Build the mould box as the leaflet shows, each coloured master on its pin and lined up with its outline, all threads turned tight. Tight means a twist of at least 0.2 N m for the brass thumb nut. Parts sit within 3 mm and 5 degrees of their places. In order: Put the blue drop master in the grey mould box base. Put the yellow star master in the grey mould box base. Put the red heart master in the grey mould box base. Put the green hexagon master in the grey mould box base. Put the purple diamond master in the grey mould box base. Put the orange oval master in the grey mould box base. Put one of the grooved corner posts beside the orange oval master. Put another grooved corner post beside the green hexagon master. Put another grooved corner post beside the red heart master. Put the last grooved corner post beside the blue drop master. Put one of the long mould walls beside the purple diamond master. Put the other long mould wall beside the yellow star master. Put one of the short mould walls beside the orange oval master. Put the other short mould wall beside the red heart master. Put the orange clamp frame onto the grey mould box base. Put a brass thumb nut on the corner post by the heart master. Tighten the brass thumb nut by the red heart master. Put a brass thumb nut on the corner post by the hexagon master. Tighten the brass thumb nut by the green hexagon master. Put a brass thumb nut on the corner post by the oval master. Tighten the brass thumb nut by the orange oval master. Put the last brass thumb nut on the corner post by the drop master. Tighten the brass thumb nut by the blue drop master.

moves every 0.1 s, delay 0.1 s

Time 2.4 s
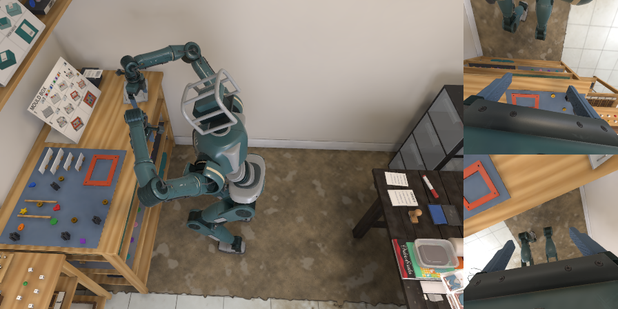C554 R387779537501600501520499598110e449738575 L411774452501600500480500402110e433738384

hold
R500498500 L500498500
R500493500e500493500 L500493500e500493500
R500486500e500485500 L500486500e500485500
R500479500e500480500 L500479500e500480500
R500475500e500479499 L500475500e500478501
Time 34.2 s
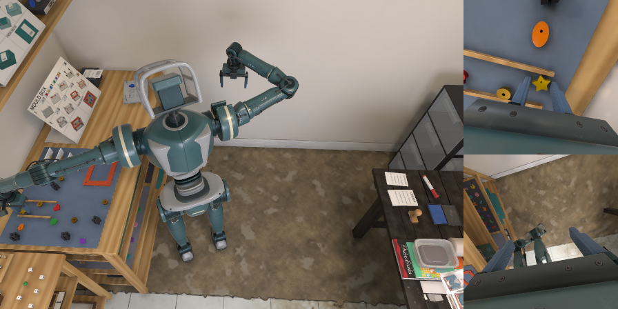C554 R503782564500600500600500495110e563747524 L251848419500600499400500500035e318758415

hold
hold
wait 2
L501488500e504498490
L501474501
L504461504500503499500
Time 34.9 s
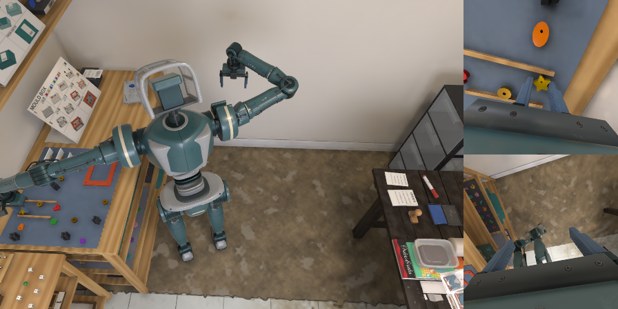C554 R503782564500600500600500495110e563747524 L251846419500600500400500501031e319758413

L508455511500508499500
L517462527500514500500
L527475544500520500500e512488484
L533487554500524499500e508495490
L536495557500526499500
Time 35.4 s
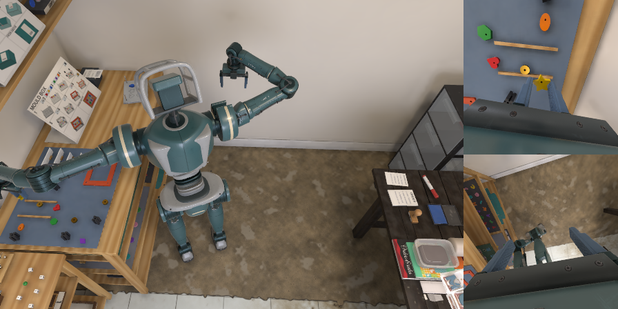C554 R503782564500600500600500495110e563747524 L259826430499600500402499521031e326750403

L536499558500528499500
L536500558501530499500
L537501557501531499500
L536500557500531499500
L536499558500531499500
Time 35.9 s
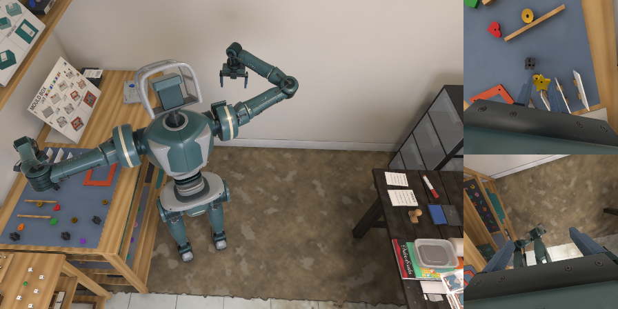C554 R503782564500600500600500495110e563747524 L279824462499600500428500569031e324750405

L536500558500530500500
L536500557500529500500
L537499557500527499500
L536499556500525499500
L533500553501521500500
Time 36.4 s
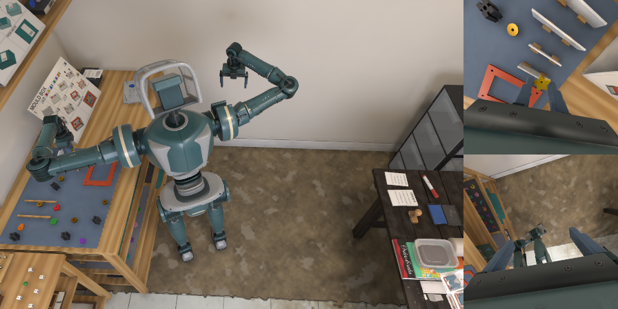C554 R503782564500600500600500495110e563747524 L299824494500600499477500597031e315758422

L527500543501515500500
L520499530500510500500e495507528
L510500515500505500500e498501515
Le500502503
hold
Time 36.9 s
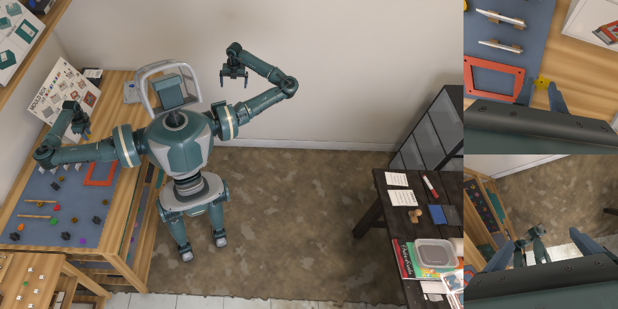C554 R503782564500600500600500495110e563747524 L312824514500600500504500600031e311765439

hold
B501499500
B506496503
B515490507
B526484512
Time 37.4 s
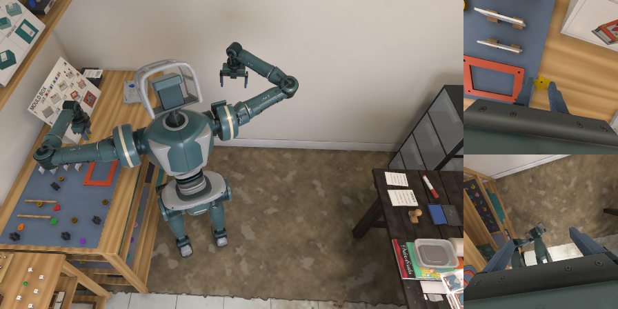C554 R503782565500600500600500495110e563747525 L312824514500600500503500600031e312765440

B536478517
B544473521
L500500501 B549470524
B551469525
B551468525
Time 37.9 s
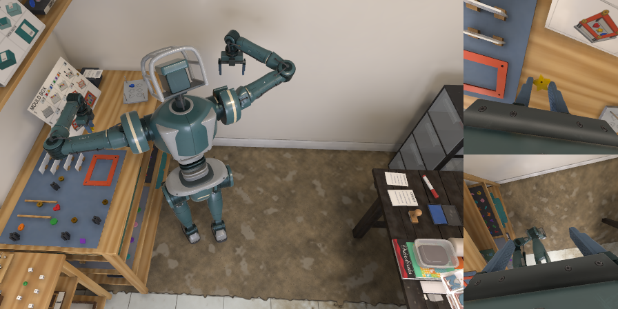C554 R500782592500600500600500502110e563747557 L312824528500600500496500600031e318765454

B548470523
B543473521
B537477518
B528482514
B518489509
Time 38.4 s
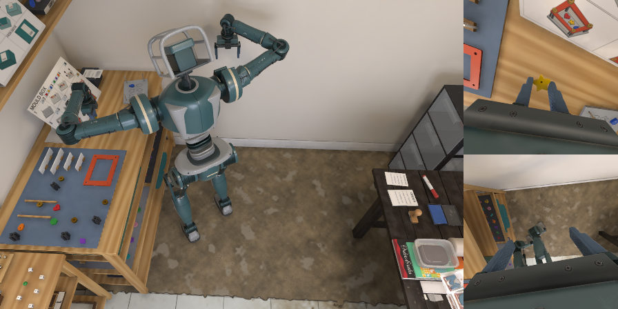C554 R493782626500600500599500511110e559747596 L312824546500600500488500599031e324765472

B507496504
hold
hold
hold
hold
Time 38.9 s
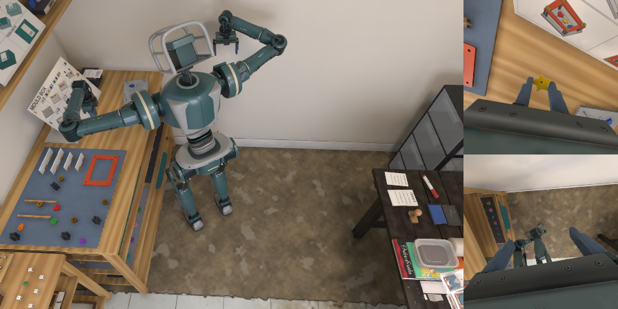C554 R492782632500600500599500512110e558747603 L312824549500600500486500599031e325765476

hold
hold
L505500511500501500500
L510500525500502500500
L515501540500503500500
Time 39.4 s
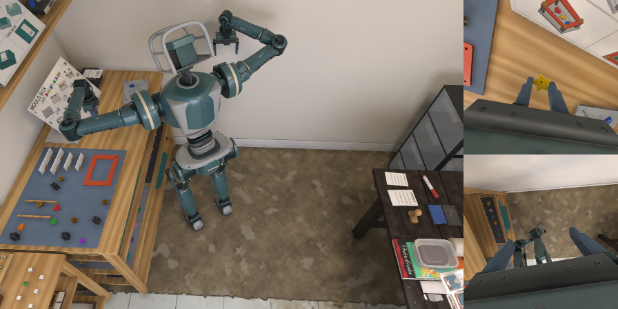C554 R492782632500600500599500512110e558747603 L313824552500600500487500599031e324766477

L520501551500504500500
L523500558500506501500
L524500560501507501500
L524501560501507500500
L524501559501507500500
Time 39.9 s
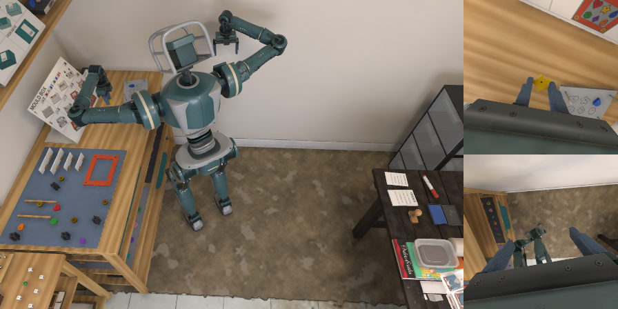C554 R492782632500600500599500512110e558747603 L325824582500600500497500600031e323773504

L524501560501507501500
L524501560501507501500
L524503559501506500500
L522506555501506500500
L516512543501504501500
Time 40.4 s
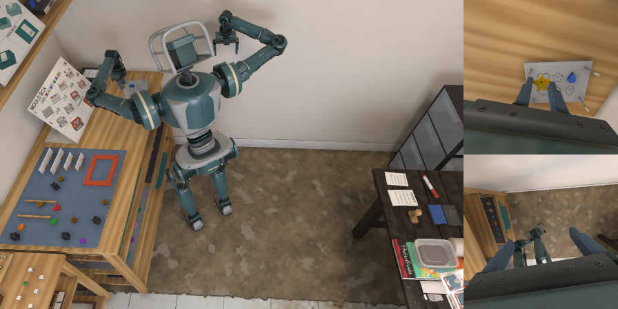C554 R492782632500600500599500512110e558747603 L338825615500600501510499600031e333775537

L510518528501503501500
L504525514
L501529504
L500525500
L500517499
